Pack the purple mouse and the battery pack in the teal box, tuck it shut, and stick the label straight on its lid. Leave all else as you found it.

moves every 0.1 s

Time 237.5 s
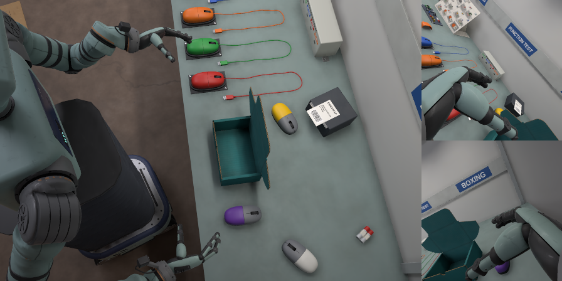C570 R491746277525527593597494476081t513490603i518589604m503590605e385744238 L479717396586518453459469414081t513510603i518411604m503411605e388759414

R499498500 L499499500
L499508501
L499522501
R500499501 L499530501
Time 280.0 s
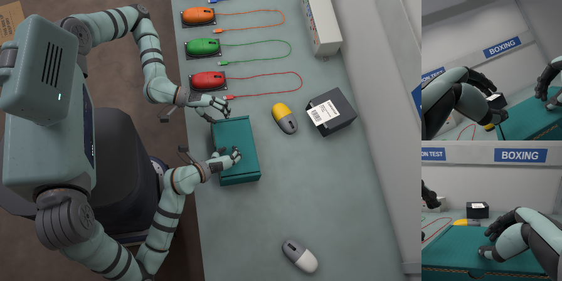C570 R514771341529564571595473485018t512523604i518553605m504553605e448773250 L509759364565565462426566485037t513485604i518436605m503435605e440753447

R499505500499499498500t498497501 L552497502499485502500e528505471
Rt498498501 L553499499499486502500e529503469
R500491499500500500500t498498501 L553501499499488502500e528500470
R503480496t497498501 L552503500499491502500e526496473
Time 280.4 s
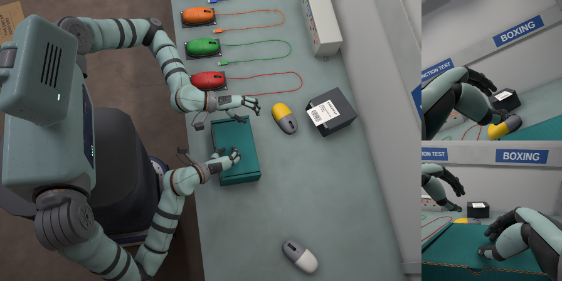C570 R514771341530564570595471486019t511521605i518553605m504553605e448773249 L533760364569568475428562470037t513485604i518436605m504436605e452754435

R513476486500501500500t500502499 L548505502500494501500e523492478
R522479474500502500500t502504499 L545507504500496500500e521489482
R526481468500502500500 L543508505500498500500e519487484
R526484469500502499500 L542509505e518487484
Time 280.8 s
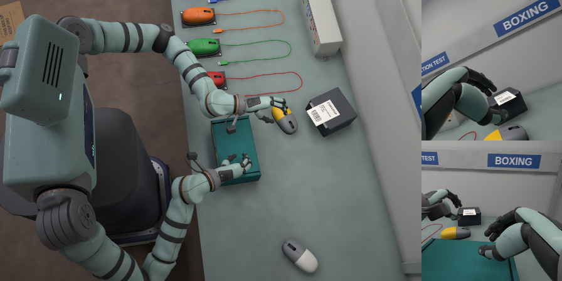C570 R522763331531565570595472484017t512524605i518553605m504553605e454766242 L554763366570569479429561465037t513485604i518436605m504436605e461749427

R516490481500502499500 L542510505e519486481
R504496494 L539510506e517487480
R499498500 L524505505
hold
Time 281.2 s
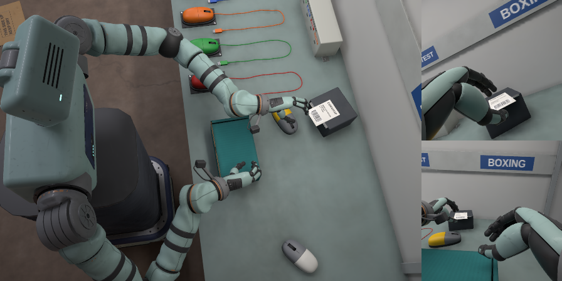C570 R527760326532564569594471482017t512524605i518553605m504553605e455762238 L569768368570569479429561465037t513485604i518436605m504436605e468744420

hold
hold
hold
hold
hold
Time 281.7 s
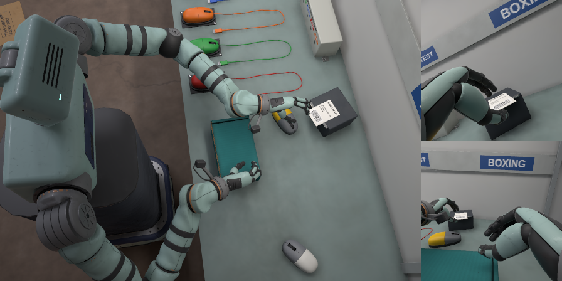C570 R527760326533564569594471482017t512524605i518553605m504553605e455763238 L570768368570569479429561465037t513485604i518436605m504436605e468744420

R499499501
hold
hold
L513503502
L527507505
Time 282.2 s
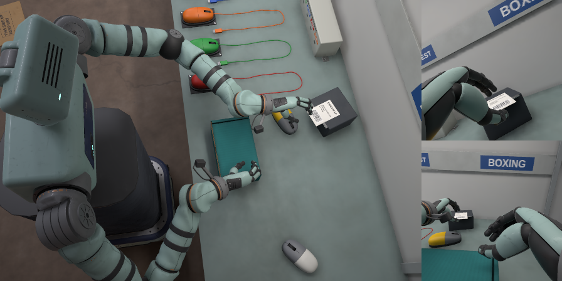C570 R526760326533564569594471482017t512524605i518553605m504553605e455763239 L574769369570568479429561465037t513485604i518436605m504436605e469744418

L527511505
L520513506
L515511507
L512508507
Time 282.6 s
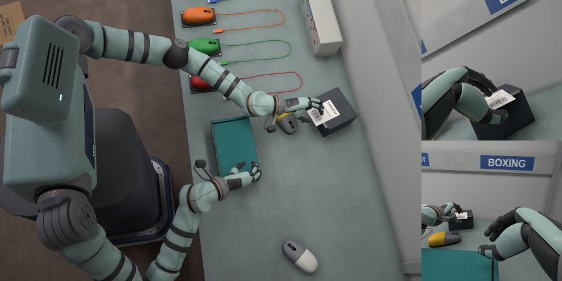C570 R527761326533564569594471482017t512524605i518553605m504553605e455763239 L583775371570568479429561465037t513485604i518436605m504436605e472742408

L511504507
L510500507
L506498505
hold
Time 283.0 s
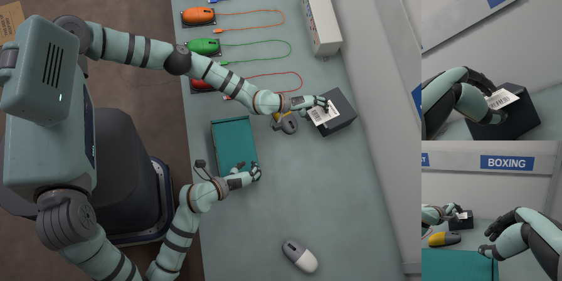C570 R527761326533564569594471482017t512524605i518553605m504553605e455763239 L587776373570569479429561465037t513485604i518436605m504436605e474739401

R499498501
hold
hold
hold
L497497501
